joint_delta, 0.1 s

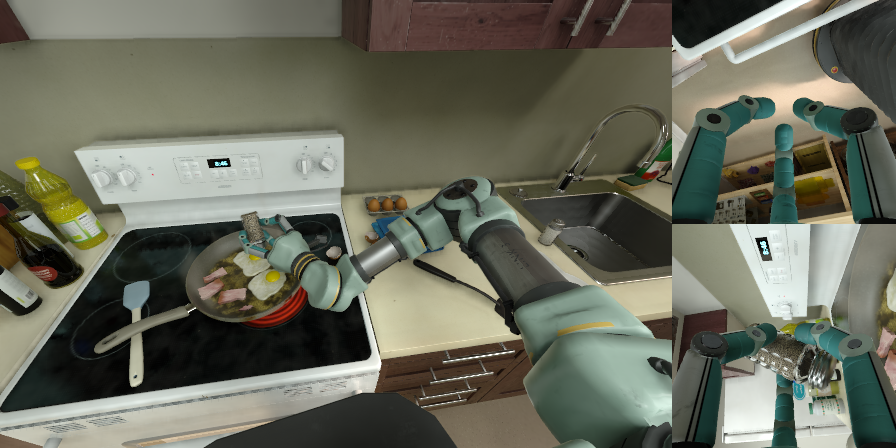R joints 85 23 -121 112 -7 -81 3, 601 26 240, 87 49 -1, -32 55 -77, 34, tips 0 -16 146, 15 11 147, -35 21 149. L joints 134 83 -116 134 -116 123 -81, 299 382 286, 0 0 -100, 0 -100 0, 20, tips 0 18 147, 15 -9 147, -15 -9 147. Torso joints 463. Base. Head -15 40. Camera 107 -20 648, 74 -21 -64, -27 -96 0

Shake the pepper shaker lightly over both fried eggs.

R543502509515537513490485t500504498i493503498m516490496 L507498503497502510494499t500500499i500500500m500500500 T494 B500500500 E500500
